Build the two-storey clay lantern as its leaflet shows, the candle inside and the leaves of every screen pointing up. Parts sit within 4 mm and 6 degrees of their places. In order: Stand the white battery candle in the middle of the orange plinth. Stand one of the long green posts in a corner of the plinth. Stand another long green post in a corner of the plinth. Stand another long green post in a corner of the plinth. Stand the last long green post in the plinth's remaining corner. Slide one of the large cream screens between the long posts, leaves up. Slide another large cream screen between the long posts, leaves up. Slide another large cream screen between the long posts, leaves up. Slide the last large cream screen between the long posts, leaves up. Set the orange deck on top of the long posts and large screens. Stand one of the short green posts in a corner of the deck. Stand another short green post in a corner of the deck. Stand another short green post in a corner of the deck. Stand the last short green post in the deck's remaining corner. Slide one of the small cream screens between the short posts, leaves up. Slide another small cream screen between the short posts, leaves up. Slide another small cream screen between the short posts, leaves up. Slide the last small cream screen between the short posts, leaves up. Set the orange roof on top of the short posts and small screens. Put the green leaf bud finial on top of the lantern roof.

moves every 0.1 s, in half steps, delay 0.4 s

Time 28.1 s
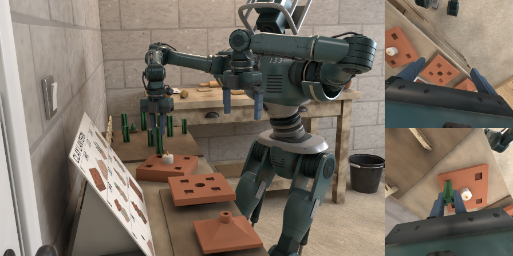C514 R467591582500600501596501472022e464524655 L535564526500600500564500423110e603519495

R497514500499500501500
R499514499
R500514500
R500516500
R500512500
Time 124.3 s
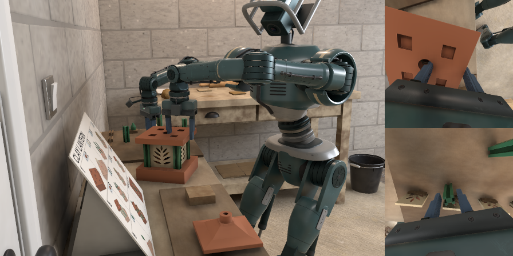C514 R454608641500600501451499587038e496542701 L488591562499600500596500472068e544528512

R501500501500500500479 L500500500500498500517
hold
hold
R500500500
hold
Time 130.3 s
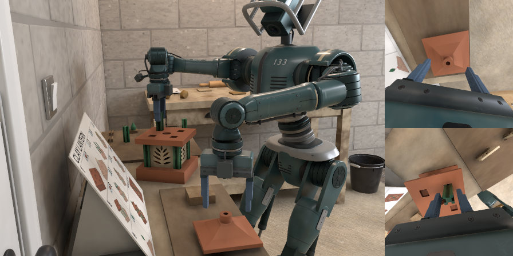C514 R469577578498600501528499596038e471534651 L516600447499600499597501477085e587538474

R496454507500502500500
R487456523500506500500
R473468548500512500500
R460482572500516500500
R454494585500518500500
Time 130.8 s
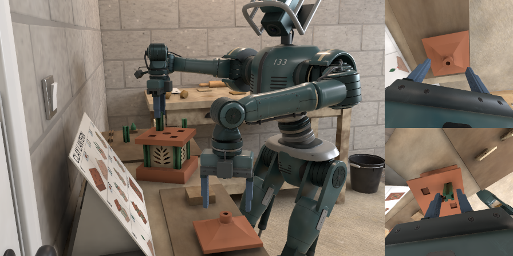C514 R469572578498600501529499596038e471532651 L516600447499600499597501477085e587538474

R450500592500518500500e520504577
R449504594500518500500e524502575
R447504592500520500500
R447508592500520500500
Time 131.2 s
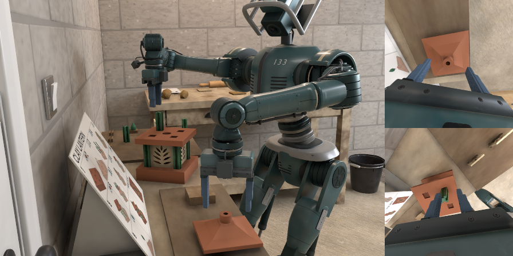C514 R464565587498600501536500593038e472531658 L516600447499600499597501477085e587538474

R447510592501520501500
R449512594501520501500
R449516594500520500500
R448522591500518500500
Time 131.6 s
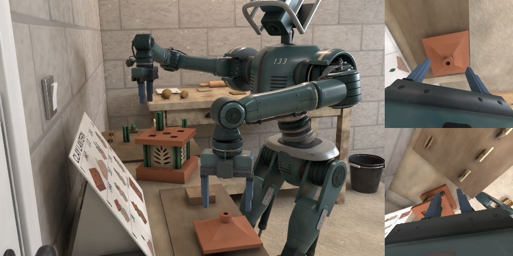C514 R454565606499600501548500588038e477532674 L516600447499600499597501477085e587537474

R450528589500518500500
R451532588500518500500
R452542586500520500500
R455554580501520501500
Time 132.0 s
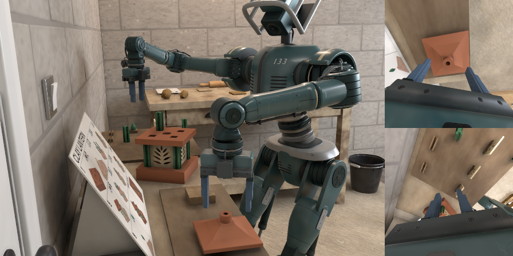C514 R443568626499600501560500580038e483535685 L516600447499600499597501477085e587537474

R460566569501520501500
R468576557500518500500
R477576541500516500500
R488564522500512500500
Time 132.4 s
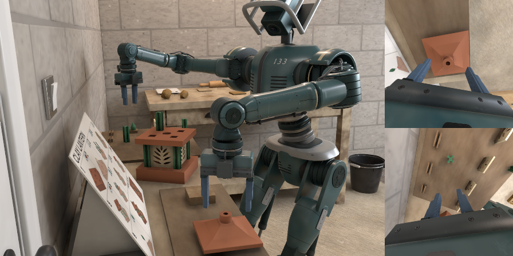C514 R433575645500600501571500571038e488538692 L516600447499600499597501477085e587537474

R495544509499508501500
R499526501
R500516500
R500510500
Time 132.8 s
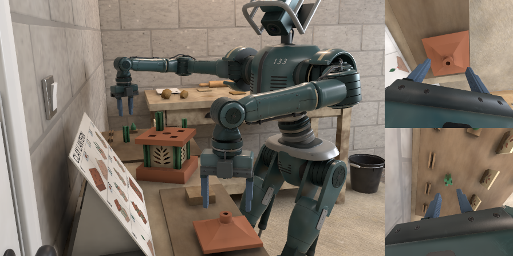C514 R426590657500600501579499561038e490541695 L516600447499600499597501477085e587537474

R500506500
hold
hold
R497506503
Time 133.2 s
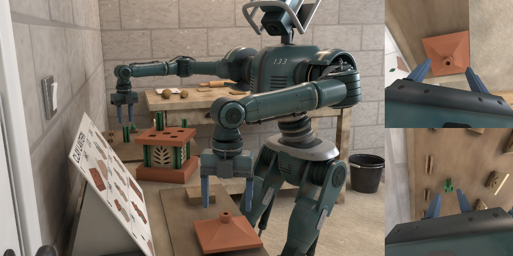C514 R425597658499600500581500558038e490542696 L516600447499600499597501477085e587537474

R497516506
R497530506501498499500e499498499
R499538501e497500497
R499536499e497502497
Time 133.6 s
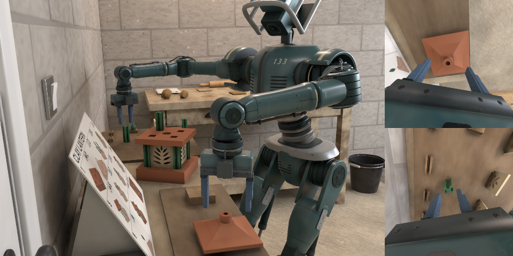C514 R425598658499600500581500558038e490542696 L516600447499600499597501477085e587537474

R500530500
R500518500
R500512500
hold
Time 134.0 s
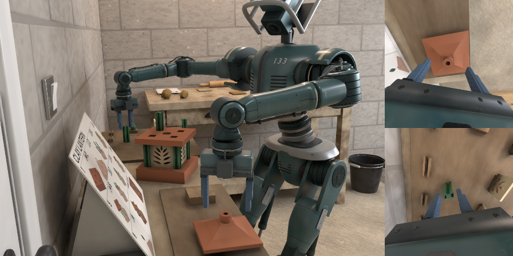C514 R425605659500600501581499559038e490542695 L516600447499600499597501477085e587537474

hold
hold
R500500500499500501479
hold
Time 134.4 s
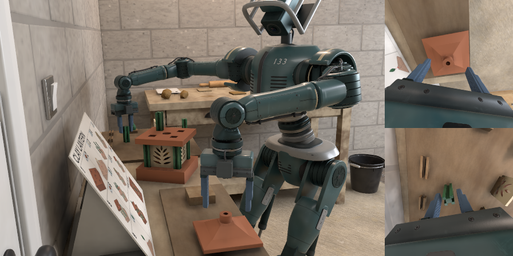C514 R425608659500600501581499559038e490543695 L516600447499600499597501477085e587537474

hold
hold
hold
hold
R500490500500500500493
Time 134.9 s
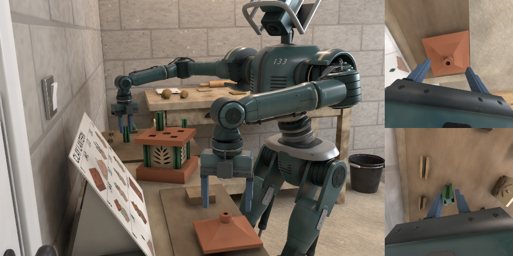C514 R425608659499600501581500559026e490543695 L516600447499600499597501477085e587537474

R500474500500498500504
R503450494500494500500
R506422484501490499500
R511406470503486500500
R519406452500484500500
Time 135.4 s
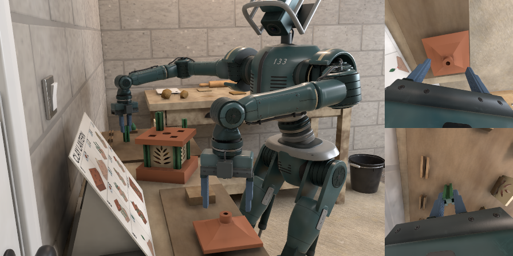C514 R425607659499600500581500559022e490543695 L516600447499600499597501477085e587537474

R526416438500484500500
R531424426500482500500
R534436417501482499500
R535448410500484497500e474482463
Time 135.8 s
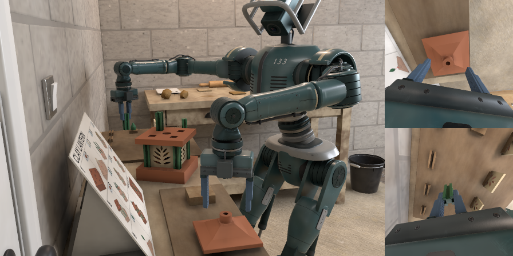C514 R426591655499600501576500565022e490540695 L516600447499600499597501477085e587537474

R538456403499484499500e472480459
R540464401500484500500e470480452
R540470401500484500500
R541476400499484499500 L500500500
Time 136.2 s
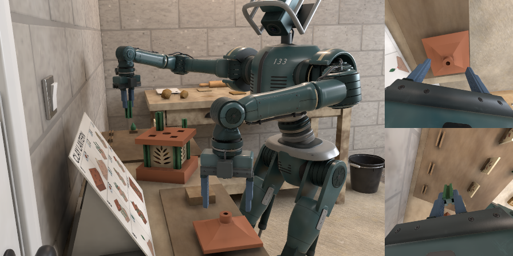C514 R433575639499600501567500574022e486538690 L516600447499600499597501477085e587537474

R542480398499482499500
R541484397500482500500
R541488397500484500500
R541490397499484499500
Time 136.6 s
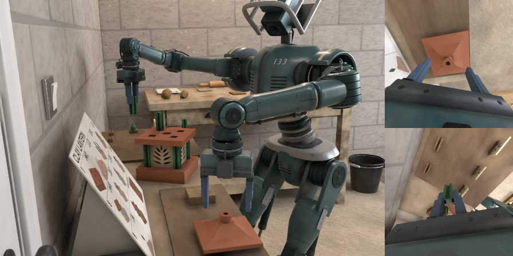C514 R441568618499600501558500581022e480534680 L516600447499600499597501477085e587537474

R541492397499484499500e483486420
R541494397500484500500e488480417
R542496396500484500500
R542500396500484500500
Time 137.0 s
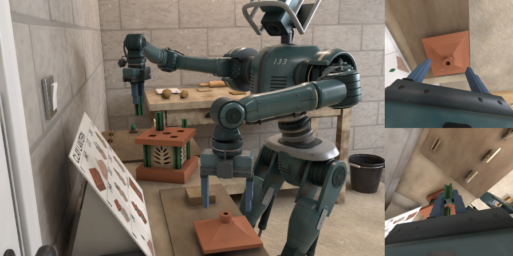C514 R449565596499600501547499588022e474532666 L516600447499600499597501477085e587537474

R537508407497484500500
R531518423497486500500
R521522449
R511524472500496500500
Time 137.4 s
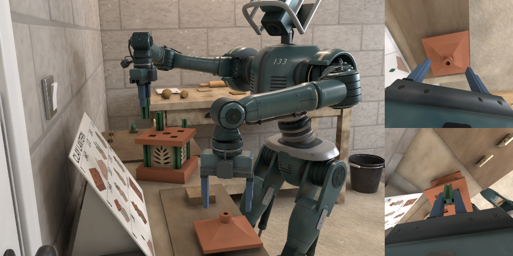C514 R458564574500600501537499593022e471529647 L516600447499600499597501477085e587537474

R505522488
R501520496
R500516500
R499510501
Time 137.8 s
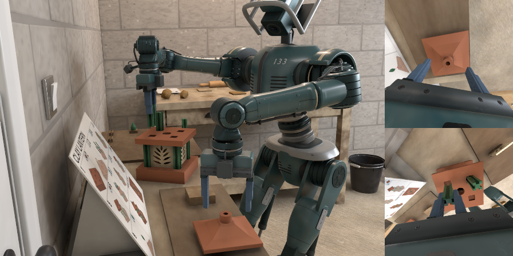C514 R464567560499600501529500596022e471529633 L516600447499600499597501477085e587537474

R499504501
R500502500
hold
hold
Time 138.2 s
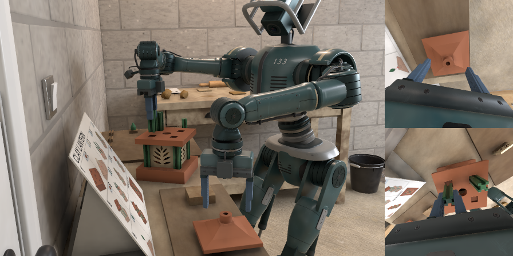C514 R464571559500600501528500596022e471532632 L516600447499600499597501477085e587537474

hold
R499504501
R499510501500500503500
R499514501
R500514500
R500514500
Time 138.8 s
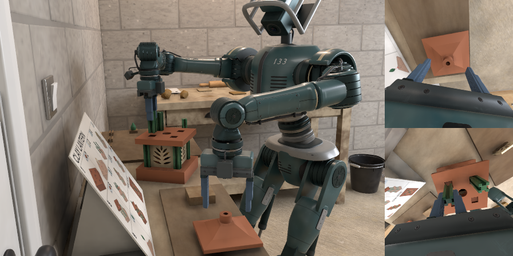C514 R464572559499600500529500596022e471532632 L516600447499600499597501477085e587537474

R499514501
R499510501
R500506500
Re500496503
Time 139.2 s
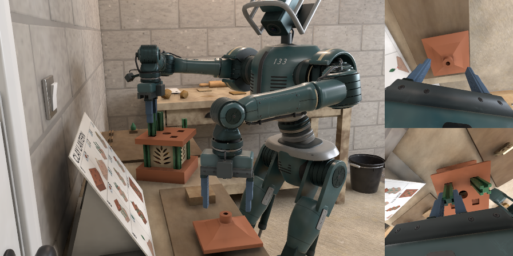C514 R464574559498600501528500596022e471533633 L516600447499600499597501477085e587537474

hold
hold
hold
R500500500500500500516
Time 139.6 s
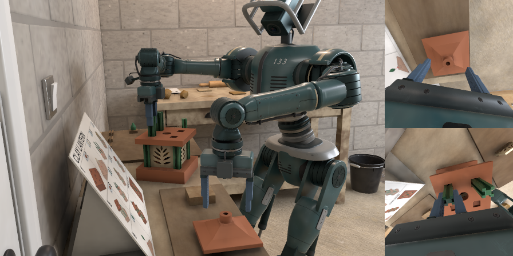C514 R464577559498600501529500596022e471534633 L516600447499600499597501477085e587537474

hold
hold
hold
R500492500
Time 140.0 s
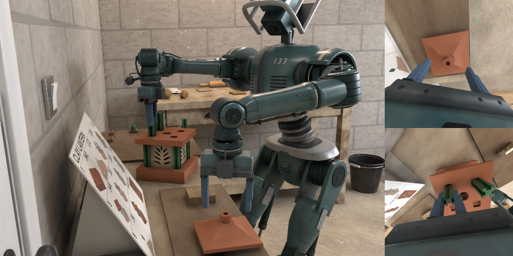C514 R464577559498600500528500596022e471534633 L516600447499600499597501477085e587537474

R500476500
R500462503
R502454507500502500500
R506456527500506500500
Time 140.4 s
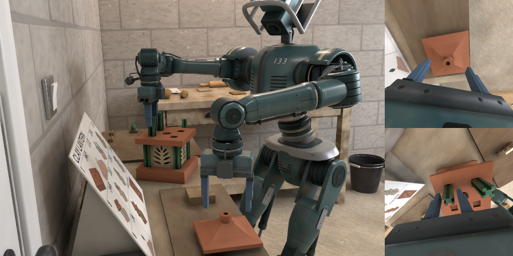C514 R464577559498600500528500596038e471534633 L516600447499600499597501477085e587537474

R510466555500514500500
R516480584500520500500e497494581
R518490600500522500500e503494596
R520496607501524499500
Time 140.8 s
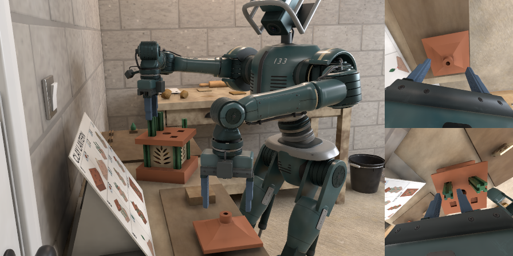C514 R464570560498600500529500596038e471531633 L516600447499600499597501477085e587537474

R520500609501524499500
R520500609501524499500
R522500611501524499500
R523500609501524499500
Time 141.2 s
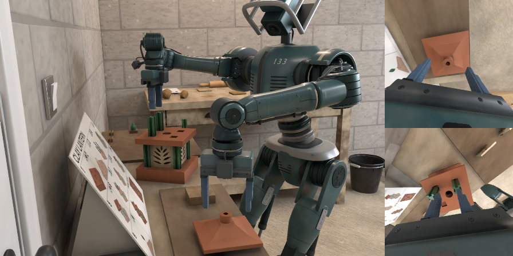C514 R467565575498600500541501591038e471529648 L516600447499600499597501477085e587537474

R522502608501524499500
R520504609501524499500
R520504609501524499500
R522506611501526499500
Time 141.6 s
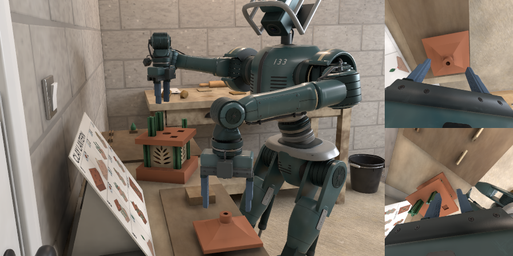C514 R471565598498600500556501583038e475531670 L516600447499600499597501477085e587537474

R520508609500524500500
R520510607500524500500
R520512607501524499500
R522518608501524499500
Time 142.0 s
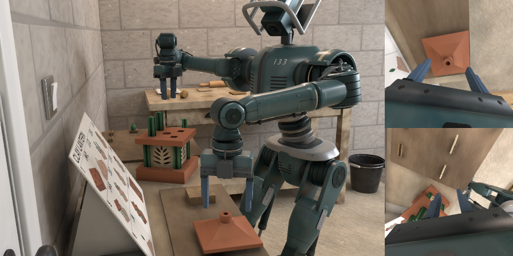C514 R476565621498600501570501572038e487535691 L516600447499600499597501477085e587537474

R520522607500524500500
R520526604500524500500e624506547
R518530602501524499500e629484535 Le499496501
R518538600503524500500e632460524
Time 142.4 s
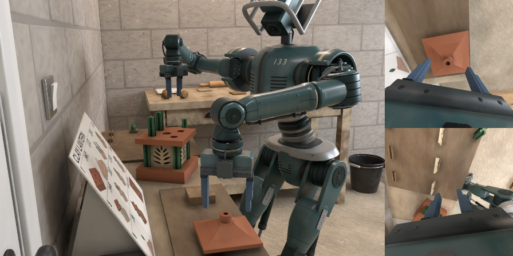C514 R480567644499600501581501558038e506539709 L516600447499600499597501477085e587537474

R517546598501524501500e622462510
R515558588501524501500e602480503
R514572574500524500500e571500496
R510576555500522500500
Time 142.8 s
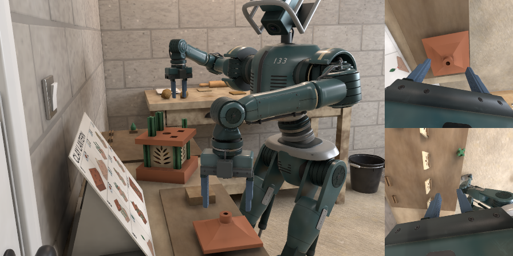C514 R485573666500600500590500543038e533540719 L516600447499600499597501477085e587537474

R505566531500518500500
R502548513501510501500
R500530503501504501500
R500516500
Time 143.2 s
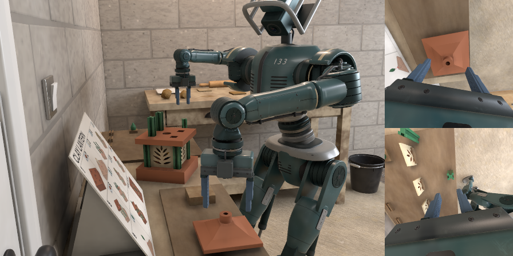C514 R488585684500600501596500526038e554536720 L516600447499600499597501477085e587537474

R500510500
R500506500
hold
hold
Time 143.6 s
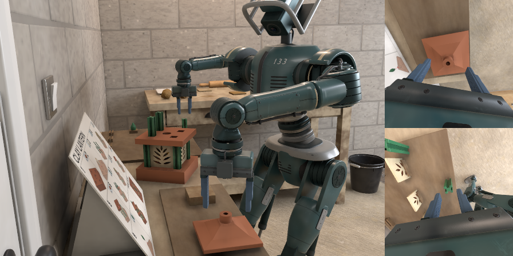C514 R489596689499600501598501518038e557536720 L516600447499600499597501477085e587537474

hold
R499508501
R499518501
R499530501500502500500
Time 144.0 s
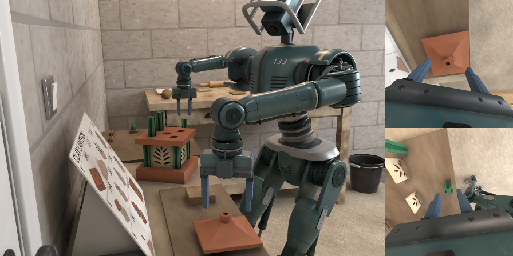C514 R489597689499600501598501518038e557536720 L516600447499600499597501477085e587537474

R499538501e496510502
R500538500
R499530499
R500520500
R500510500
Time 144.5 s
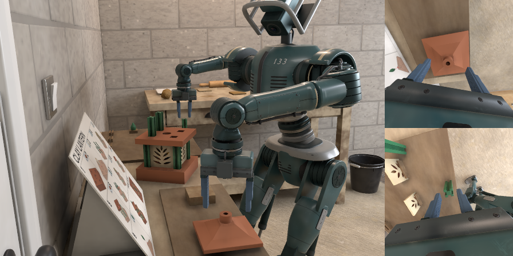C514 R489601689499600501598501518038e557536720 L516600447499600499597501477085e587537474

hold
R500500500
hold
hold
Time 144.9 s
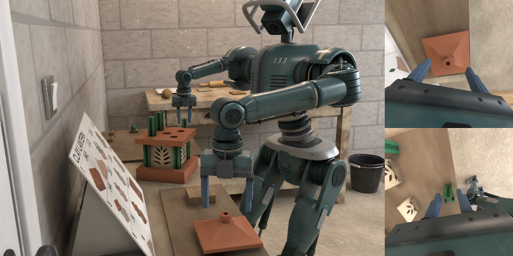C514 R489607689499600501598501517038e556537720 L516600447499600499597501477085e587536474

R500500500499500499479
hold
R500500500500500500500
hold
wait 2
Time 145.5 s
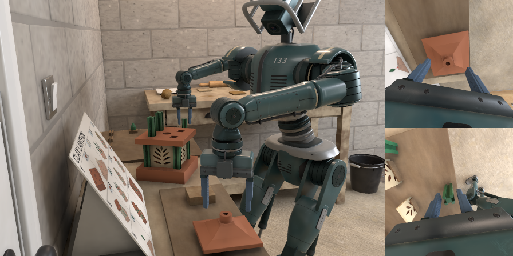C514 R489608689499600501598500517034e555537720 L516600447499600499597501477085e587536474

R500490500500500500493
R500476500500500500504
R501452493500502500500e504498498
R500426482500506500500e503498500
R500412467500510500500e489498501
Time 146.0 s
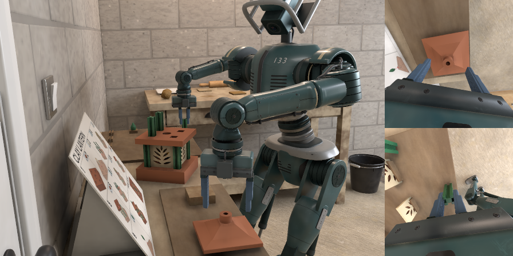C514 R489608689499600501598500517022e555537720 L516600447499600499597501477085e587536474

R501410450500512500500e472496502
R499418432499510499500e449496503
R500428419499510499500e428496500
R499440408500510497500e412494499
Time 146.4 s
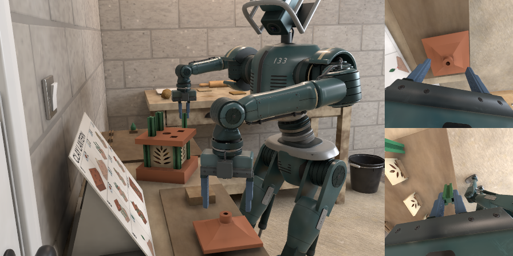C514 R489598687499600501599501515022e556537720 L516600447499600499597501477085e587537474

R500450401500510497500e395496492
R500458398499512499500e383504481
R500464395499512499500
R501472394499510499500
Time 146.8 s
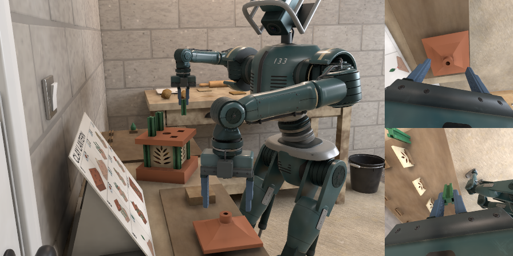C514 R489580674499600501600501507022e547536721 L516600447499600499597501477085e587537474

R500476392499510499500
R498478391500512500500
R498482391500512500500
R500486390499510499500
